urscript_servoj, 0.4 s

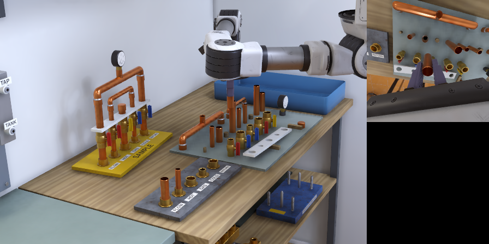R joints -45 92 85 116 86 94 84, 670 -101 180, 0 0 -100, 42 -91 0, 21. Torso joints 681. Base. Camera -157 1541 756, 49 -80 -34, -86 -51 -4
servoj([-0.7793, 1.6018, 1.4778, 2.0162, 1.5016, 1.6375, 1.4645])
rq_move(206)
set_torso([0.681])
set_base([0.000, 0.000, 0.0000])

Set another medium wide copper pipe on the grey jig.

servoj([-1.0515, 1.5739, 1.5102, 2.1066, 1.5349, 1.6226, 1.6486])
rq_move(255)
